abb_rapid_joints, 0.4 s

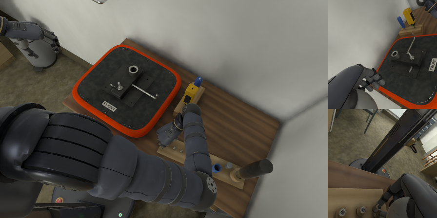R joints -4 50 -20 84 78 -91 -132, 267 -381 32, 0 0 -100, -70 71 0, 0, tips 15 35 125, 16 58 126, 6 43 73, -10 40 64, -22 39 58. L joints 21 39 -23 125 60 -77 -11, 441 131 300, 6 -9 -99, -54 84 -10, 61, tips 15 -9 125, 21 -85 126, 4 -85 125, -12 -86 122, -27 -88 109. Torso joints 839. Base. Camera 22 -361 902, 43 3 -90, 19 -98 6
T_ROB_R: MoveAbsJ [-4.4,49.8,-19.8,84.4,77.9,-90.6,-131.7], vmax, fine, tool0;
T_ROB_R: g_MoveTo 0.3;
T_ROB_R: Set_thumb [15.0,35.4,124.7];
T_ROB_R: Set_index [15.8,58.0,126.0];
T_ROB_R: Set_middle [6.5,43.5,72.8];
T_ROB_R: Set_ring [-9.7,40.3,64.3];
T_ROB_R: Set_little [-21.6,39.0,58.1];
T_ROB_L: MoveAbsJ [20.6,39.2,-23.3,125.2,60.1,-77.2,-11.1], vmax, fine, tool0;
T_ROB_L: g_MoveTo 61.2;
T_ROB_L: Set_thumb [14.6,-8.9,124.7];
T_ROB_L: Set_index [21.0,-85.0,125.7];
T_ROB_L: Set_middle [4.1,-85.2,125.3];
T_ROB_L: Set_ring [-12.4,-86.0,121.6];
T_ROB_L: Set_little [-27.2,-87.8,109.4];
Set_torso [838.8];
Set_base [0.0,0.0,0.0];

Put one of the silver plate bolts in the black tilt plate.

T_ROB_R: MoveAbsJ [-6.1,52.4,-17.9,90.4,80.1,-92.0,-127.8], vmax, fine, tool0;
T_ROB_R: g_MoveTo 0.4;
T_ROB_R: Set_thumb [15.2,38.3,124.1];
T_ROB_R: Set_index [16.0,56.0,125.0];
T_ROB_R: Set_middle [6.5,43.4,71.4];
T_ROB_R: Set_ring [-9.7,40.4,63.9];
T_ROB_R: Set_little [-21.4,39.0,57.8];
T_ROB_L: MoveAbsJ [20.5,39.3,-23.3,125.3,60.1,-77.2,-11.1], vmax, fine, tool0;
T_ROB_L: Set_thumb [14.7,-8.6,124.7];
T_ROB_L: Set_index [20.9,-85.7,125.7];
T_ROB_L: Set_middle [4.1,-85.1,125.3];
T_ROB_L: Set_ring [-12.4,-85.8,121.6];
T_ROB_L: Set_little [-27.2,-87.6,109.4];
